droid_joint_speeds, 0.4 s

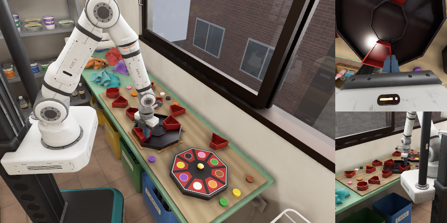R joints -11 28 136 -1 16 -39, 416 66 875, 0 0 -100, 76 -65 0, 2. Torso joints 538. Base. Camera 397 -691 1601, 12 79 -61, 99 -10 6

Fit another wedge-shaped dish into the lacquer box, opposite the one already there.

[0.00, 0.00, 0.00, 0.01, 0.00, -0.01, 0.88, 0.000, 0.000, 0.000, 0.000]
